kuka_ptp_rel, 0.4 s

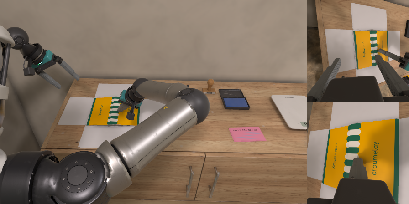R joints 105 53 -125 95 108 -30 36, 520 -171 828, 42 43 -80, 2 -88 -47, 0. L joints 110 32 -105 82 116 -59 50, 524 27 962, 23 -44 -87, 2 -89 46, 80. Torso joints 137. Camera -225 -306 1484, 77 0 -64, 1 -100 2

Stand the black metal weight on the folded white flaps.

R: PTP_REL {A1 7.76, A2 3.92, A3 2.68, A4 5.06, A5 -13.37, A6 -8.68, A7 14.12}
R: GRIP(40.0)
L: PTP_REL {A1 0.00, A2 -0.11, A3 -0.02, A4 -0.09, A5 0.00, A6 -0.01, A7 0.02}
